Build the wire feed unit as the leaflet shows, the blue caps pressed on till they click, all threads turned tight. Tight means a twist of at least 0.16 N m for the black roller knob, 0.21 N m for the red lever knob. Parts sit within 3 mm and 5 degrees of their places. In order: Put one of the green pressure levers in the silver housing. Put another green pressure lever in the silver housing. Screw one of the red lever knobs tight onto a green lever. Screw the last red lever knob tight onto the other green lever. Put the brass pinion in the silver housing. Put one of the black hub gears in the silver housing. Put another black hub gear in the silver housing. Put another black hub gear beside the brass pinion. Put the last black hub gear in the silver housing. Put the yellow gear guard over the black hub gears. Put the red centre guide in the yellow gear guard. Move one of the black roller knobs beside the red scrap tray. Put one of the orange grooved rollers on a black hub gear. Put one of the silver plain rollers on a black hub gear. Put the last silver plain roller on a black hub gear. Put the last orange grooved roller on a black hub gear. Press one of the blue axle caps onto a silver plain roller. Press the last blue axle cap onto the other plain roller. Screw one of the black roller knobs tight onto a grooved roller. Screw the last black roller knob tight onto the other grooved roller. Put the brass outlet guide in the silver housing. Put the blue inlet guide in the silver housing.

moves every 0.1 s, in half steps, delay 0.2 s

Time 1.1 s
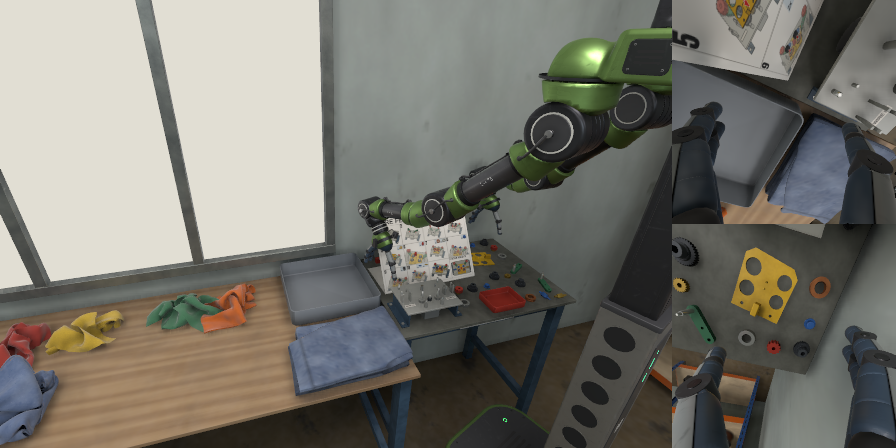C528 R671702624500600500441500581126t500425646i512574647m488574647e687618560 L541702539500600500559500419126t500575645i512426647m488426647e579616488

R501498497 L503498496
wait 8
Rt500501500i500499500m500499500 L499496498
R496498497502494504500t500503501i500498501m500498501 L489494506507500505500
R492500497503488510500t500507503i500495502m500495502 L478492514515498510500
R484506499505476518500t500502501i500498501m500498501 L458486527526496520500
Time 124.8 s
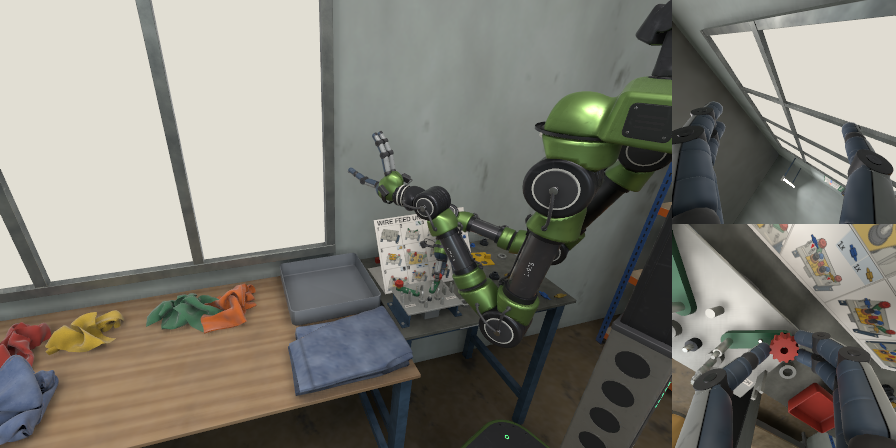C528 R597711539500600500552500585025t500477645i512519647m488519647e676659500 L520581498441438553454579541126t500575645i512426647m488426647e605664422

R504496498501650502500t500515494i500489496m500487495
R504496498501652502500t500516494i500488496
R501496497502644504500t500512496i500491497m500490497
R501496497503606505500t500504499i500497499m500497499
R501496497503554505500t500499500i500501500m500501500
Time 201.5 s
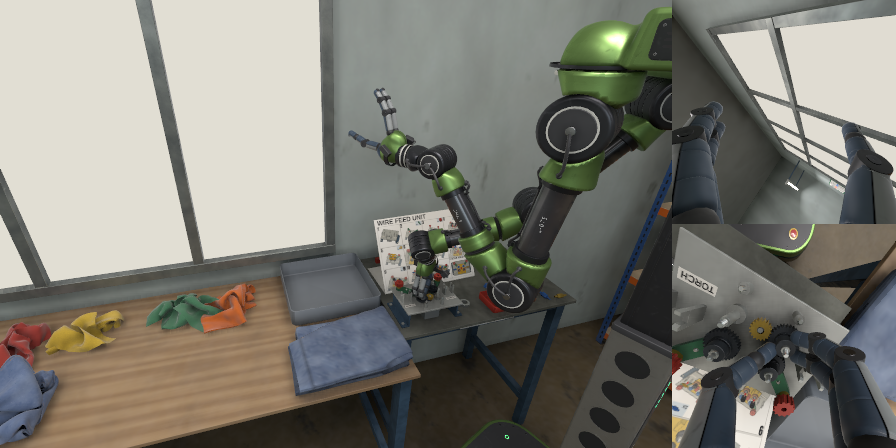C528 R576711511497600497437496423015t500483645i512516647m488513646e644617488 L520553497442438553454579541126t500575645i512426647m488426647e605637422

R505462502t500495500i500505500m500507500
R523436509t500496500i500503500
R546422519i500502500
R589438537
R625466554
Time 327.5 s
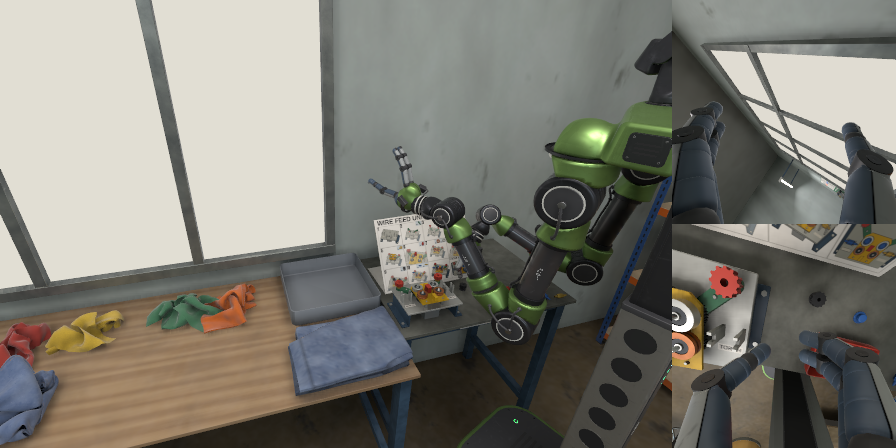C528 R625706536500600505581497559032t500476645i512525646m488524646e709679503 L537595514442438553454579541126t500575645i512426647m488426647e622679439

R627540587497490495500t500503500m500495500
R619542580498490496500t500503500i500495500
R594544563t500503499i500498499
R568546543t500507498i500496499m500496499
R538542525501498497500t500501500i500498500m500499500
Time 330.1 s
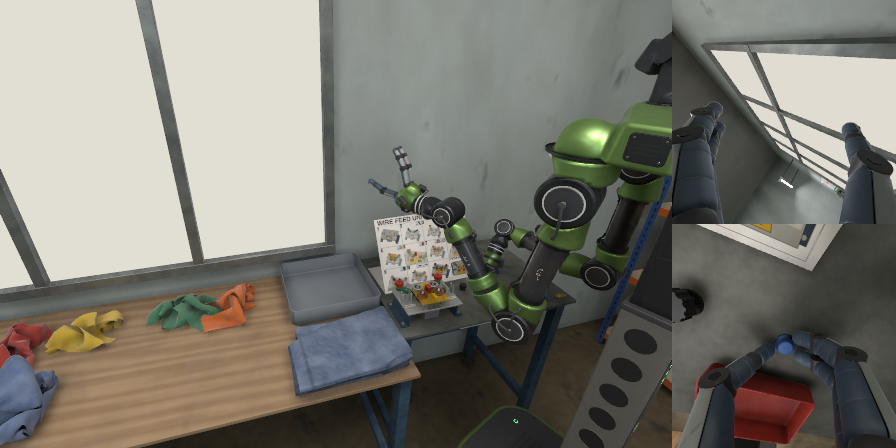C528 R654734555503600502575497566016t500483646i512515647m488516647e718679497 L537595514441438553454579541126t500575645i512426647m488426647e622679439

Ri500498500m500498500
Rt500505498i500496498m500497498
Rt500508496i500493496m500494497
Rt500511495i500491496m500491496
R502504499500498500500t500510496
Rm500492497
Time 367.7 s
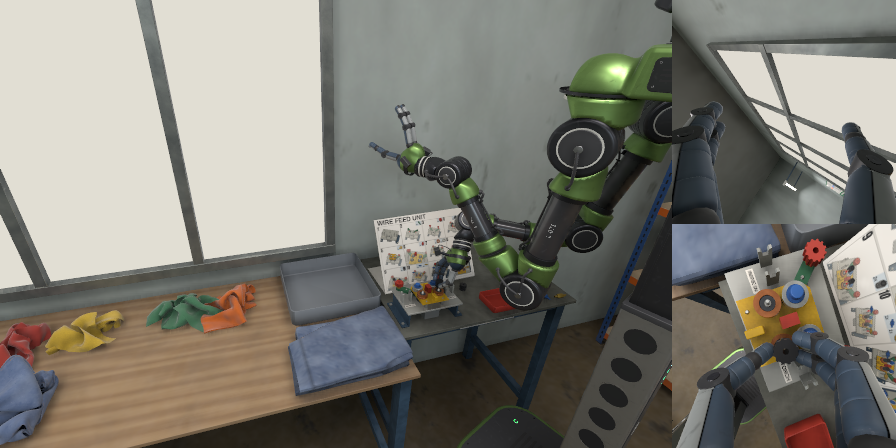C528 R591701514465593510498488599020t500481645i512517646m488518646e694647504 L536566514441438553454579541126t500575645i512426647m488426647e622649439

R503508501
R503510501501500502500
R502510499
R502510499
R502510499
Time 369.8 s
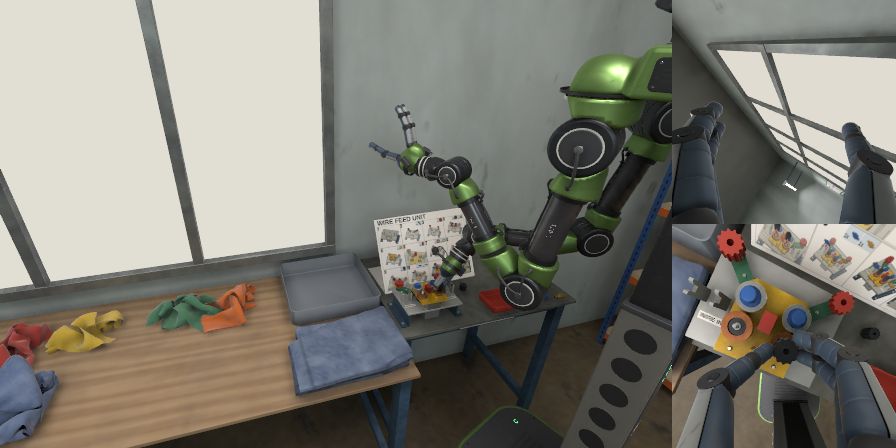C528 R591704514484593533571488569022t500480645i512518646m488520646e699648499 L536566514441438553454579541126t500575645i512426647m488426647e622649439

R504496503485450488500t500499500i500501500m500501500
R503494505477430483500
R503494505475420479500t500499500m500500499
R502494504475418475500m500499500
R501494502479418473500
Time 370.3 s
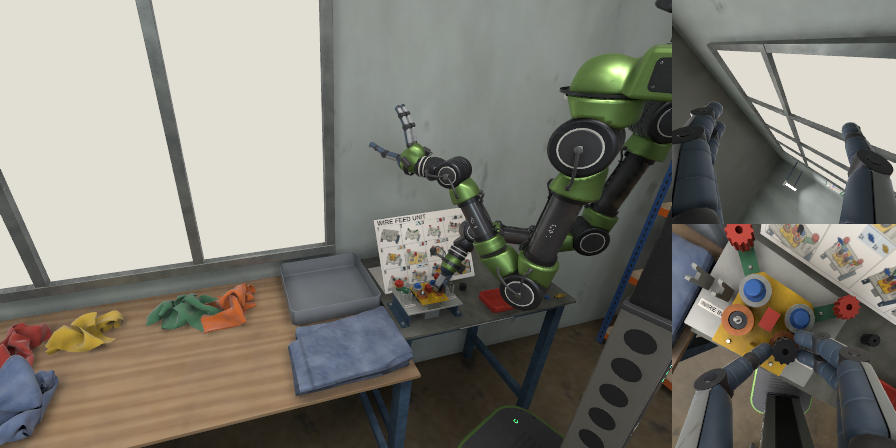C528 R591704514483596521552490585025t500478645i512520646m488521646e694647502 L536566514441438553454579541126t500575645i512426647m488426647e622649439

R499492503482418469500
R499492503484424470500t500503500i500496500m500498501
R500494500490444476500t500504501m500497501
Rt500499500m500496500
Rt500501500i500500499m500499500
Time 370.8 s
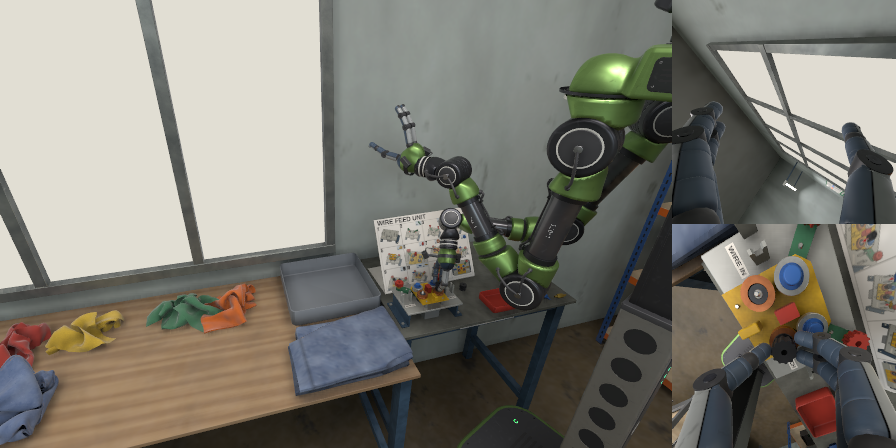C528 R591704514496600502498498600024t500478645i512518646m488519646e675639509 L536566514441438553454579541126t500575645i512426647m488426647e622649439

Rt500505498i500497499m500498499
Rt500509497i500495498m500495498
Rt500509497i500494498m500494498
Rt500509497i500493498m500493498
hold
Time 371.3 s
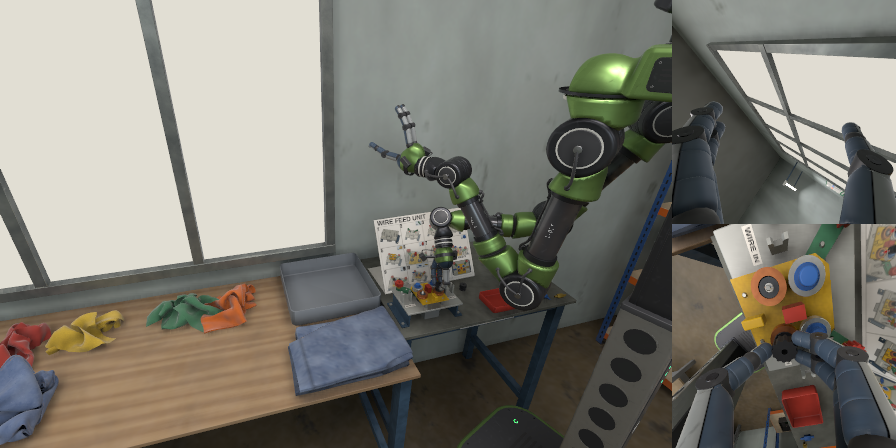C528 R591704514500600500489500599020t500480645i512517646m488518646e673637510 L536566514441438553454579541126t500575645i512426647m488426647e622649439

Ri500493498
hold
hold
hold
R503496501
R505496502
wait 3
R503496501500544500500t500513495i500489496m500490496
R503496501500590500500t500515494i500487495m500488495
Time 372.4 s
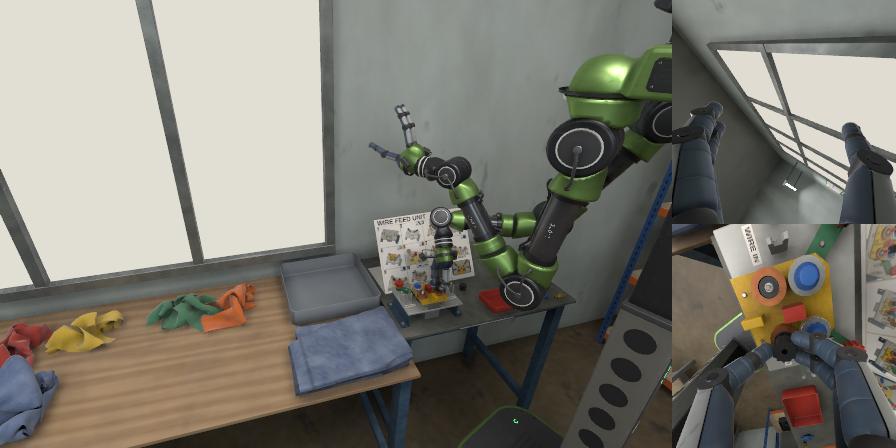C528 R591704514500600500489500599020t500480645i512516646m488517646e673638510 L536566514441438553454579541126t500575645i512426647m488426647e622649439

R504496500500630500500t500516494
R505496502500646500500
R504496500499650503500m500489496
R504496500499652503500
R504496500499650503500
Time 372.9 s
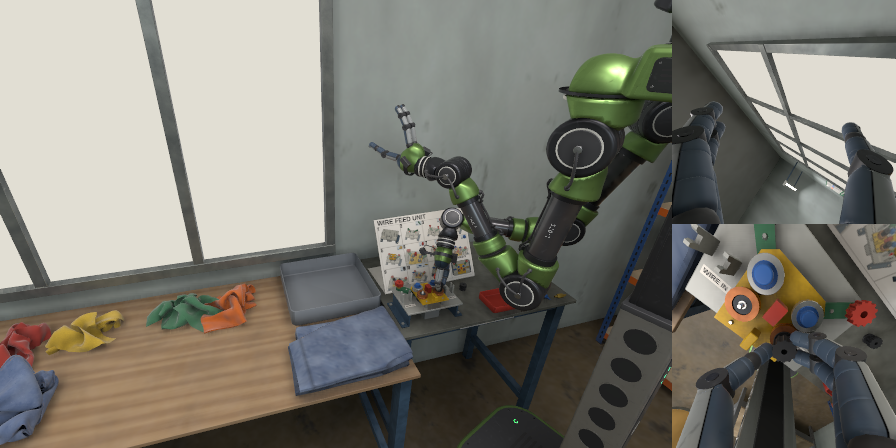C528 R591704515501600500561499579018t500480645i512515646m488516646e685644506 L536566514441438553454579541126t500575645i512426647m488426647e622649439

R504496500499642503500t500513495i500491496m500491497
R504494498500606504500t500505498i500496499m500497499
Rt500499500i500501500m500501500
R504496498502492504500t500499500i500502500m500502500
R504498500501432502500t500498500i500503500m500503500
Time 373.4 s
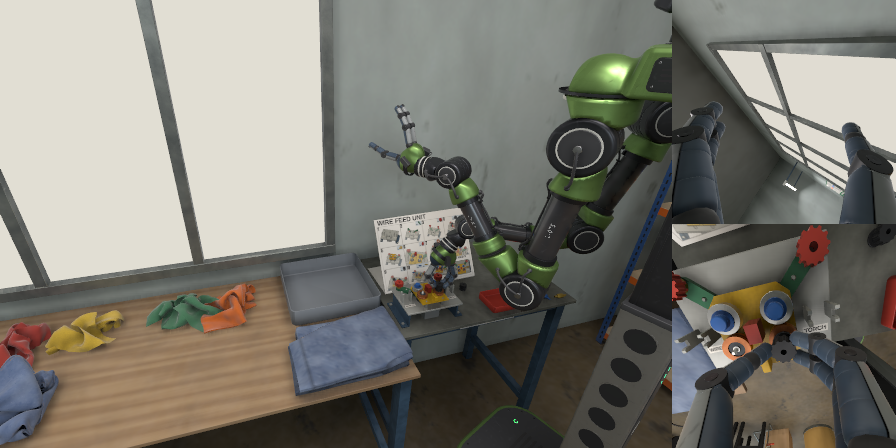C528 R592704515501600499600500508021t500479645i512516646m488517646e694647502 L536566514441438553454579541126t500575645i512426647m488426647e622649439

R503498501500386500500
R502498499500362500500
R499498498498352501500
R499498498499350503500t500499500i500500501m500500501
R500496500496350502500t500501500m500500501
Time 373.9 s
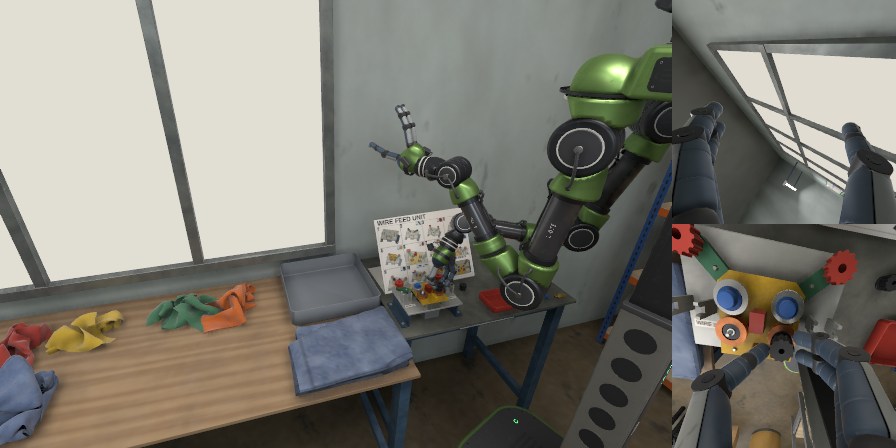C528 R592704515501600501574498568026t500476645i512518646m488520646e688645505 L536566514441438553454579541126t500575645i512426647m488426647e622649439

R502496499496352502500t500506499i500496499m500496499
R502496499497414499500t500513496i500491497m500491497
R502496499497504499500t500517494i500487495m500487495
R502496499499584498500
R504496500500628500500i500487496m500489497
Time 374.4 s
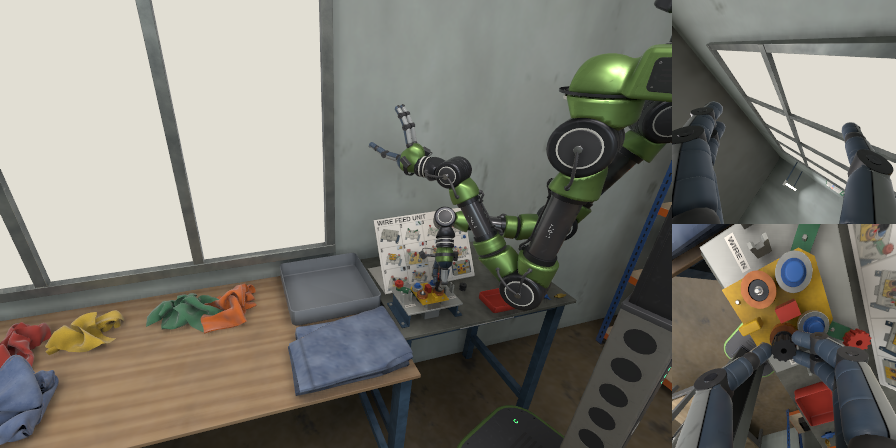C528 R592704515500600500508500600020t500480644i512517646m488516645e676639509 L536566514441438553454579541126t500575645i512426647m488426647e622649439

R504496500500644500500
R504496500499650503500m500490497
R504496500499650503500t500515495
R502496499500648504500t500515495i500490496m500492497
R502496499500620504500t500507498i500495499m500496499
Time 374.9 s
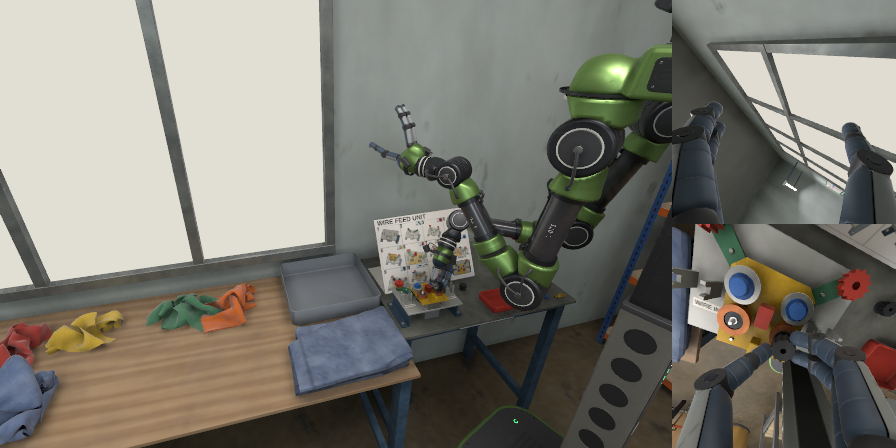C528 R592704515502600500584499554019t500479644i512515646m488514646e690645504 L536566514441438553454579541126t500575645i512426647m488426647e622649439

R502496499500576504500t500500499i500501500m500501500
R502496499502510504500t500499500i500502500m500502500
R503498501501446502500t500498500i500503500m500502500
R503498501503398501500
R502498499500368500500m500501500
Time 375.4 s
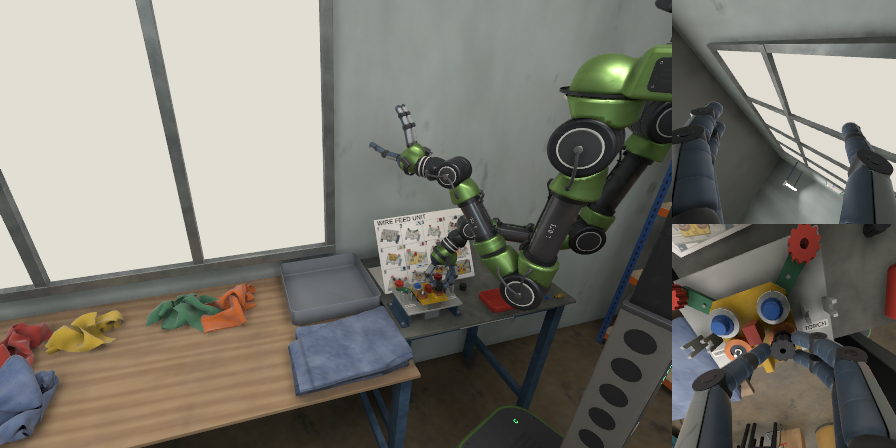C528 R592703515500600500599500515023t500477645i512517646m488516646e694647502 L537566514441438553454579541126t500575645i512426647m488426647e622649439

R499498498498356501500
R499498498496350502500
R500496500496350502500i500499499
R500496500498348501500t500505499i500495498m500496499
R500496500498390501500t500511497i500490497m500492498
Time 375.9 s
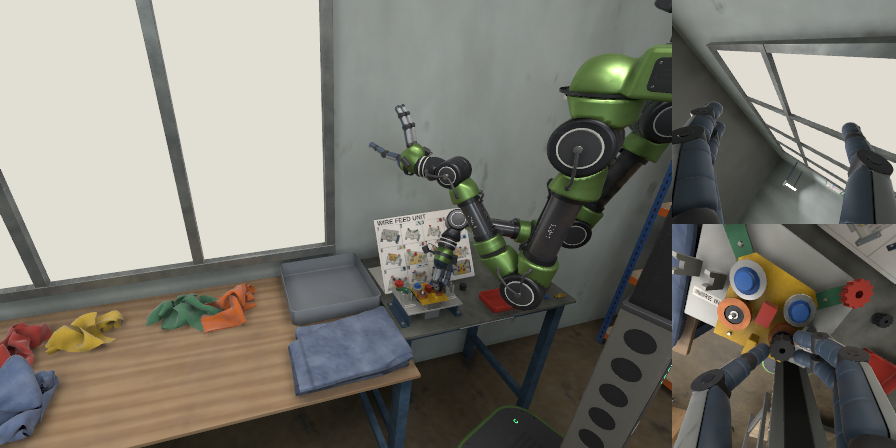C528 R592704515501600501546499589025t500476645i512518646m488517646e683643507 L536566514441438553454579541126t500575645i512426647m488426647e622649439

R502496499498476501500t500499500i500501500m500501500
R502496499498562501500t500504499i500497499m500497499
R504496498500620500500t500511496i500492497m500492497
R504496498500642500500t500515495i500489497m500488496
R504498498498650501500
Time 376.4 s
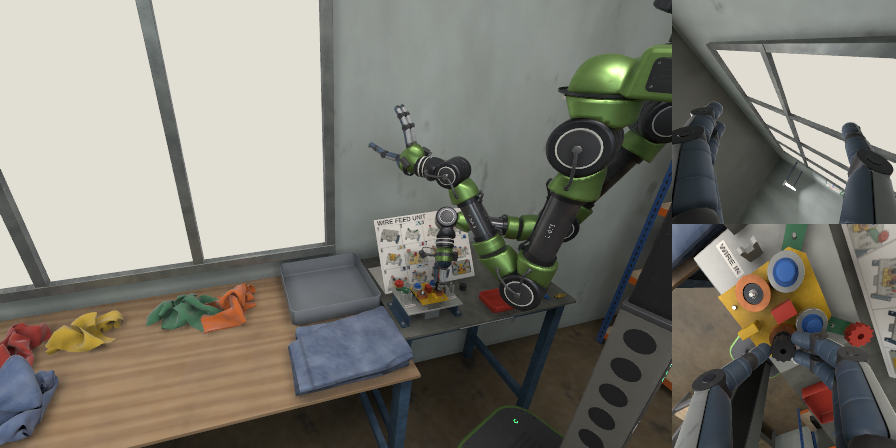C528 R592704515500600501533499594020t500478644i512515645m488516646e681642508 L536566514441438553454579541126t500575645i512426647m488426647e622649439

R502498499499650503500t500515495i500490497m500489496
R502496499499648503500
R502496499500630504500t500509497i500494498m500494498
R502496499500590504500t500502500i500499500m500499500
R502496499500532504500t500499500i500501500m500501500
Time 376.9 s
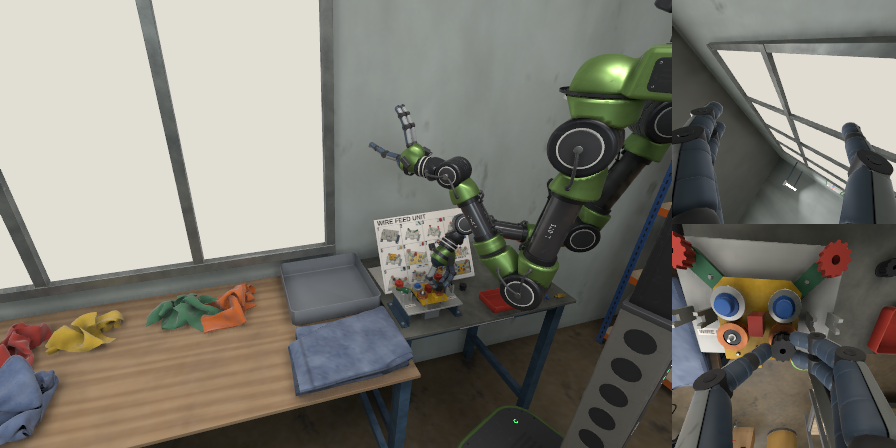C528 R592704515502600499597499523019t500479644i512515646m488514645e693646502 L536566514441438553454579541126t500575645i512426647m488426647e622649439

R503498501501464502500t500498500i500502500m500502500
R503498501501410502500
R501498502501376502500
R500498500501358502500
R499498498498352501500
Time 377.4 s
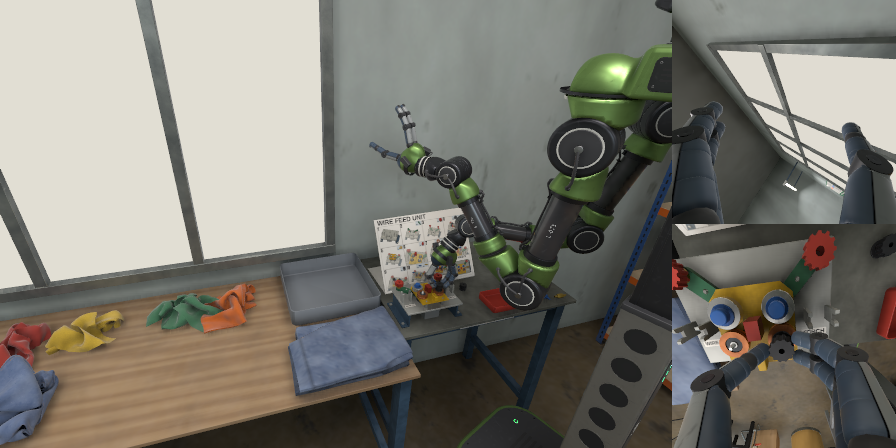C528 R592704515501600500591499541025t500476645i512517646m488517646e692646503 L536566514441438553454579541126t500575645i512426647m488426647e622649439

R499498498498348501500t500499501i500501501m500501501
R499496498498348501500t500503500i500498500m500498500
R501496497496370502500t500509498i500493498m500493498
R502496499497450499500t500516494i500487495m500487495
R502496499497538499500t500515494i500487495
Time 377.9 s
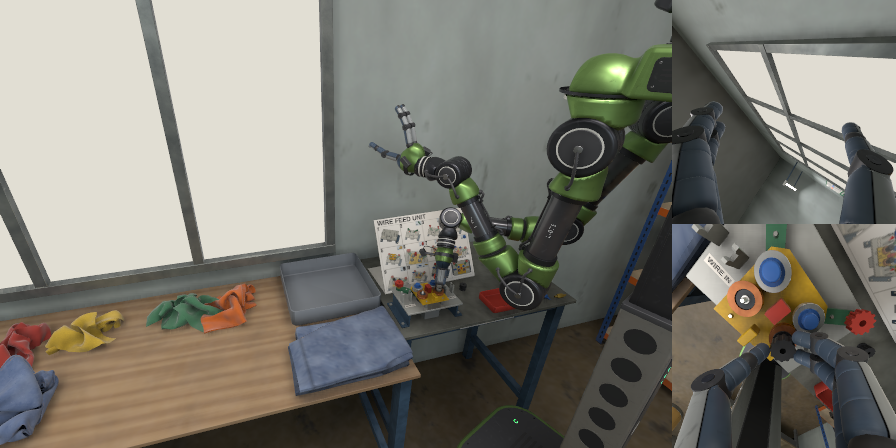C528 R592704515499600501514499599021t500478645i512516646m488516646e678640509 L536566514441438553454579541126t500575645i512426647m488426647e622649439

R504496498499606498500t500514495i500487495m500488496
R504496500500638500500
R504496500500648500500i500488496
R504496498499650503500
R502496499499648503500
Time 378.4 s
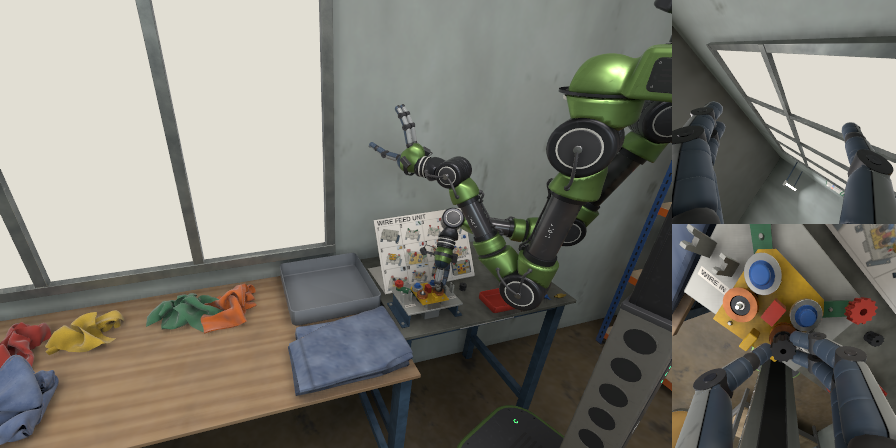C528 R592704515501600500563499578018t500479644i512515646m488514646e686644506 L537566514441438553454579541126t500575645i512426647m488426647e622649439

R502496499500638504500t500511496i500492497m500492497
R502496499500602504500t500504499i500497499m500497499
R502496499502554504500t500499500i500501500m500501500
R502496499502484504500t500498500i500502500m500502500
R502498499501424502500t500498500i500502500m500502500
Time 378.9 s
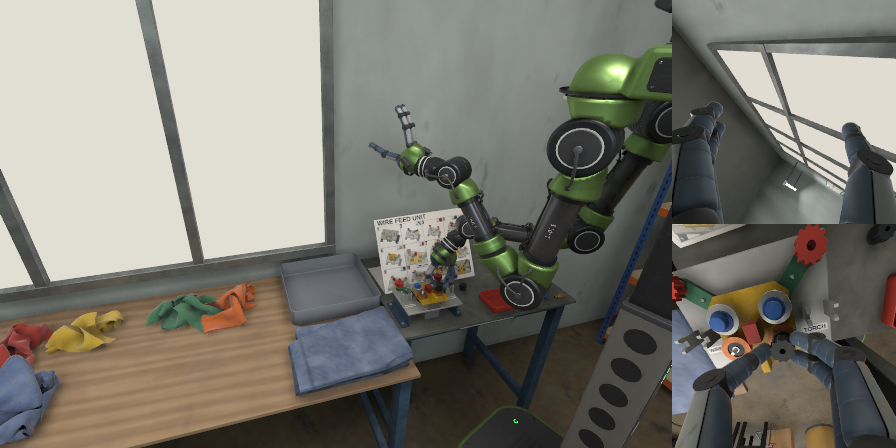C528 R592704515500600499600500507021t500478645i512515646m488515646e695647502 L536566514441438553454579541126t500575645i512426647m488426647e622649439

R503498501500382500500
R500498500500362500500
R500498500499354503500
R499496498499350503500t500498501i500499501m500499501
R500496500496348502500t500502500i500498500m500498500
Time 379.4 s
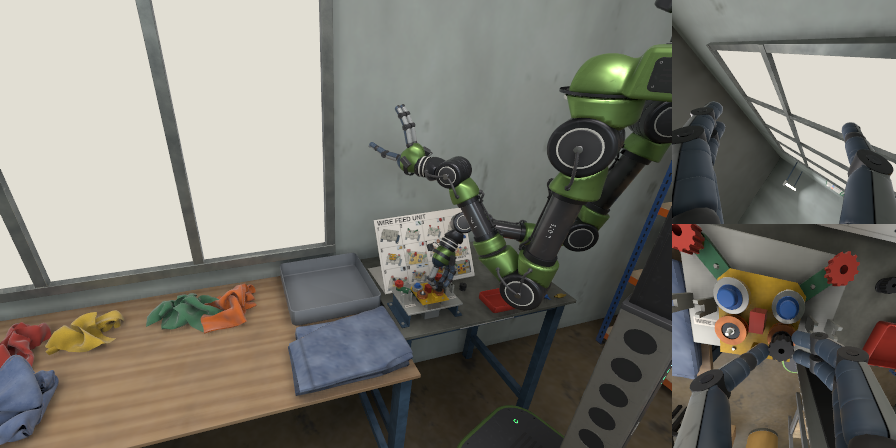C528 R592704515501600501572499569025t500475645i512517646m488517646e688645505 L536566514441438553454579541126t500575645i512426647m488426647e622649439

R499496498498352501500t500508498i500494498m500494498
R501496497497386499500t500515495i500489496m500489496
R501496497497432499500t500516494i500487495m500488495
Rt500514495i500487495
Ri500486495m500488496
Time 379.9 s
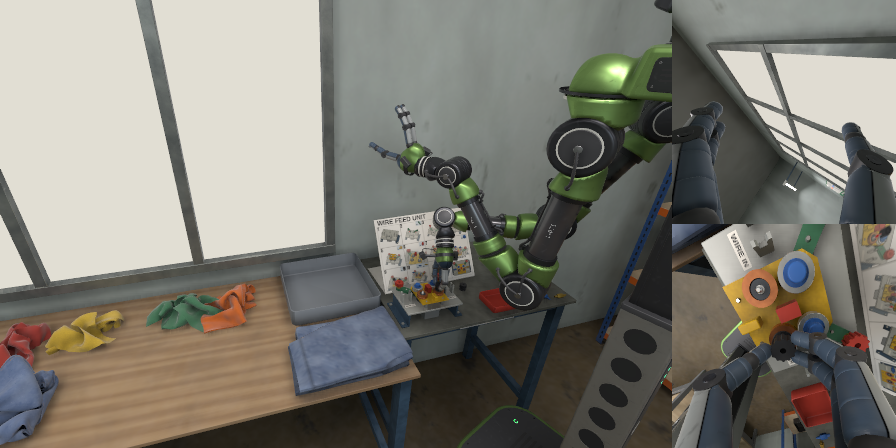C528 R592704515499600500493500600019t500479644i512516646m488514646e674638509 L536566514441438553454579541126t500575645i512426647m488426647e622649439

hold
hold
R502496499502546499500m500488495
R502496499502592499500
R502496499500630500500
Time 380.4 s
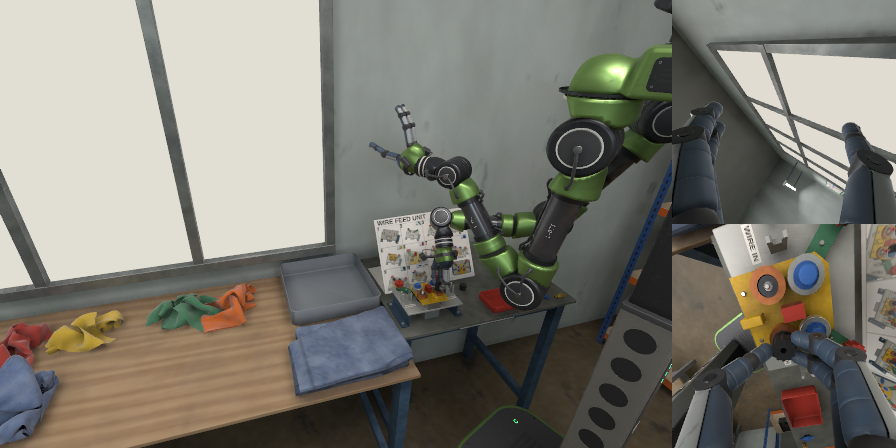C528 R592704515500600500493500600019t500479644i512516646m488514646e673638510 L536566514441438553454579541126t500575645i512426647m488426647e622649439

R502496499501644502500
R502496499499650503500
R502496499499650503500
R502496499499648503500
R502496499499640503500t500511497i500490497m500491497
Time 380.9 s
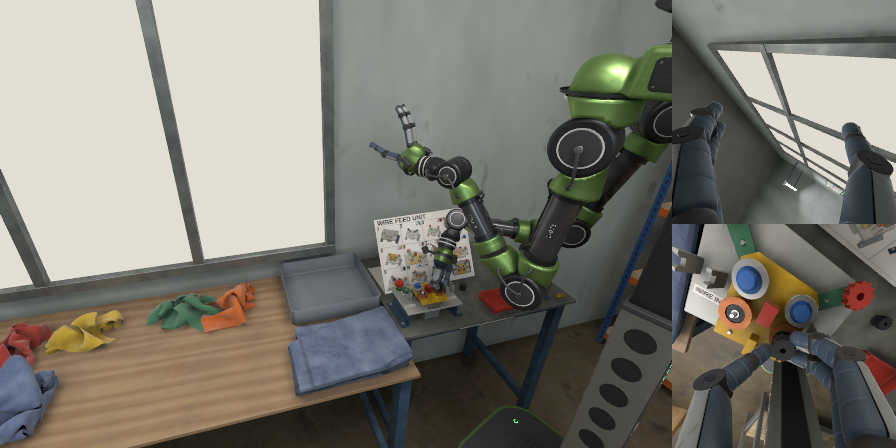C528 R592704515501600500576499565018t500479644i512515646m488513646e688645505 L536566514441438553454579541126t500575645i512426647m488426647e622649439

R500496500500606504500t500504499i500496499m500497499
R500496500500558504500t500499500i500501500m500501500
R502496499501490502500t500498500i500502500m500502500
R503498501500430500500
R503498501500386500500i500501499
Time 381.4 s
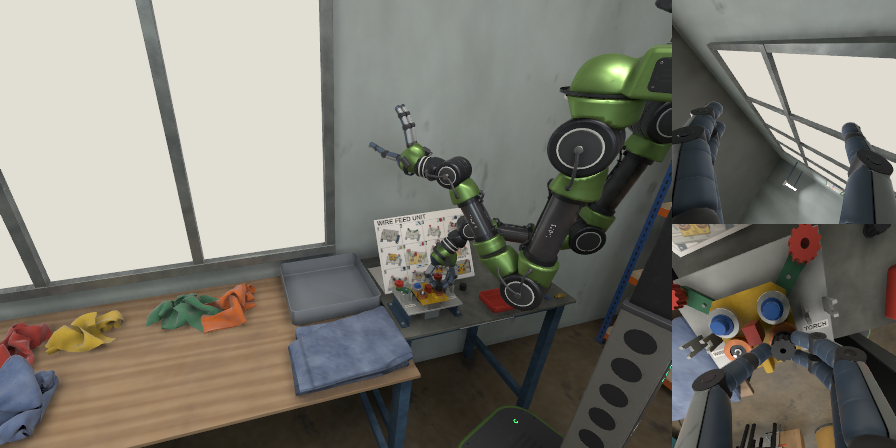C528 R592704515500600500600500508023t500477644i512517647m488516646e694647501 L537566514441438553454579541126t500575645i512426647m488426647e622649439

R502498499498362501500
R501498497499354503500
R501498497499350503500t500498501i500500501
R499498498496350502500t500502500i500499500m500498500
R501496497497352499500t500509498i500493498m500493498
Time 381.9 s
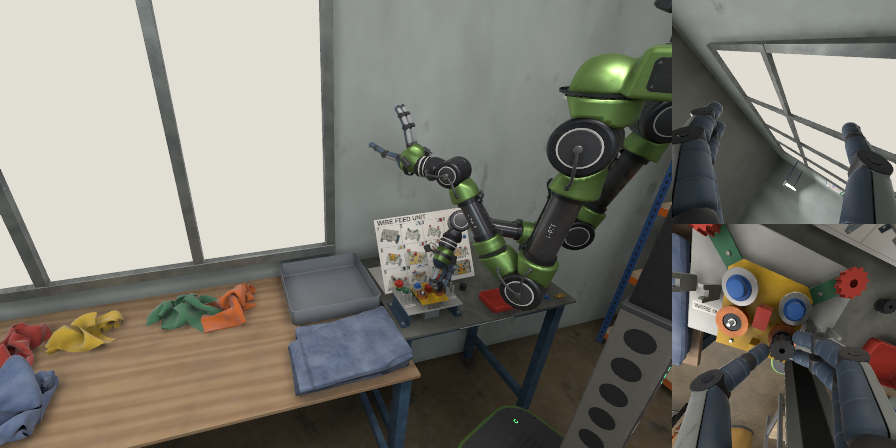C528 R592704515500600501559499581025t500475645i512518646m488516646e686644506 L536566514441438553454579541126t500575645i512426647m488426647e622649439

R502496499497414499500t500516495i500488496m500488496
R502496499497502499500t500514495
R502496499497584499500t500514495i500488496m500487495
R502496499500628500500
R502496499500646500500
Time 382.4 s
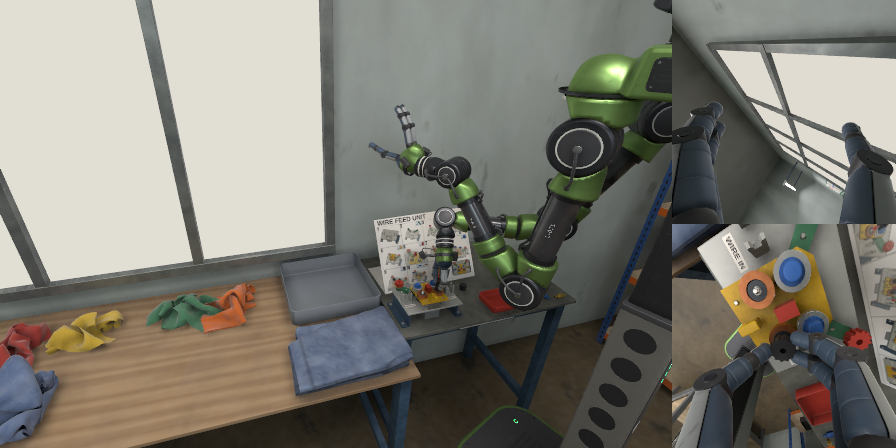C528 R592704515500600500521500598018t500479644i512515646m488514646e679641508 L536566514441438553454579541126t500575645i512426647m488426647e622649439

R502496499501650502500
R502496499499648503500
R502496499500646504500
R500496500500618504500t500507498i500495498m500494498
R500496500500576504500t500499500i500501500m500501500
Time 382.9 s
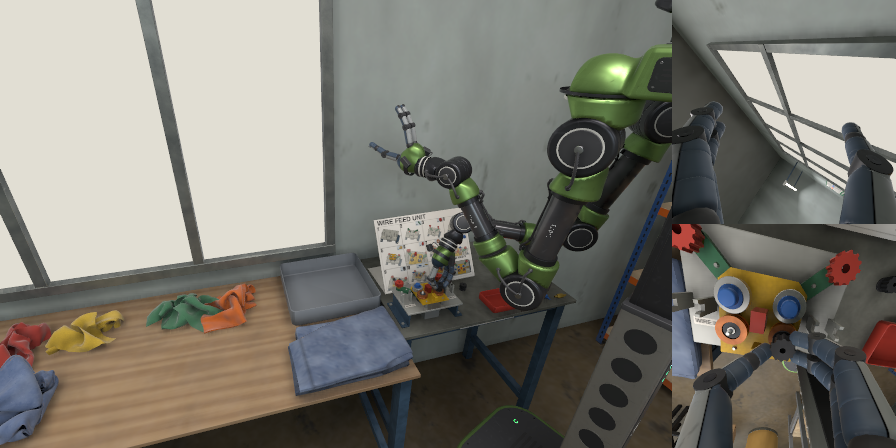C528 R592704514502600500594498535018t500479644i512515646m488513646e692646503 L536566514441438553454579541126t500575645i512426647m488426647e622649439

R500496500502510504500t500498500i500502500m500502500
R503496501501446502500t500498500i500502500m500502500
R503498501500396500500
R503498501500368500500t500499500
R501498497498356501500
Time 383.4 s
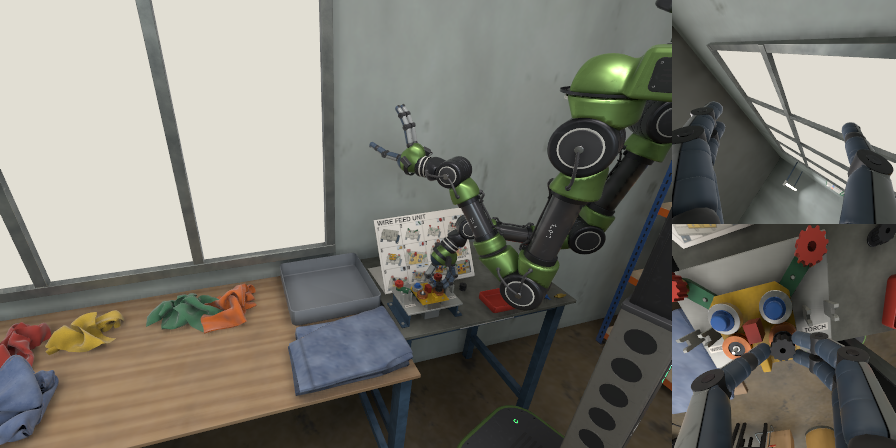C528 R592704515501600500596499529024t500476645i512517646m488516646e693646503 L537566514441438553454579541126t500575645i512426647m488426647e622649439

R501498497499350503500
R499496498496348502500t500499500
R499496498498348501500t500505499i500497499m500496499
R499496498497390499500t500511497i500492498m500491497
R502496499497478499500t500500501i500499501m500500501
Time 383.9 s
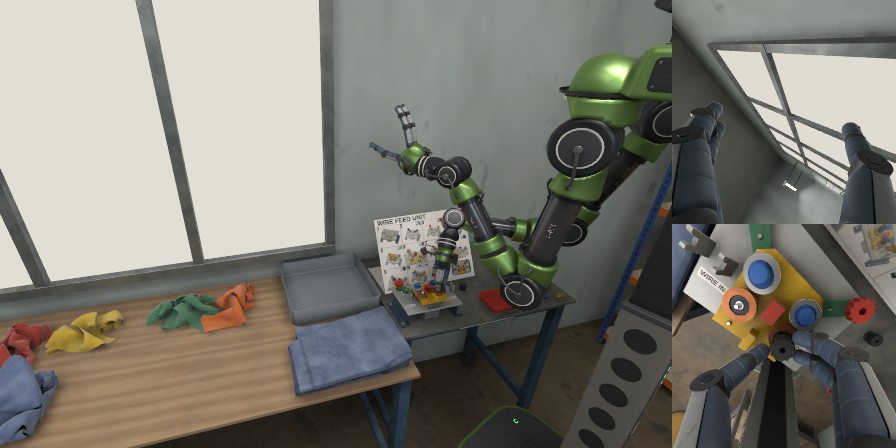C528 R592704515500600501527499596024t500476644i512517646m488516646e680641508 L536566514441438553454579541126t500575645i512426647m488426647e622649439

R502498499497562499500t500501500i500498499m500498499
R504498500500620500500t500507498i500493498m500492497
R504498500500642500500t500515495i500489496m500487495
R505498497500650500500t500514495
R504498498499650503500t500515495i500490497m500487496
